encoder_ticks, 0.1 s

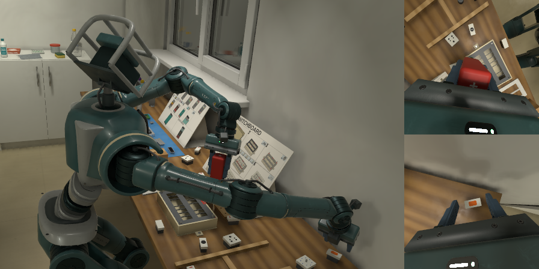R joints 86 46 -101 41 -60 53 -42, 667 -438 70, 47 24 -85, 46 -89 0, 62. L joints 115 -7 -101 78 -50 75 123, 357 -156 224, -18 -18 -97, -70 71 0, 42. Torso joints 271. Base. Camera -194 -1115 814, 41 83 -38, 91 -41 9
3024,2569,894,2510,1365,2651,1570,62,3358,1971,903,2934,1479,2899,3444,42,271,0,0,2048

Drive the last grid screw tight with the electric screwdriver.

3024,2570,894,2510,1365,2651,1570,62,3360,1972,904,2936,1480,2899,3445,25,271,0,0,2048
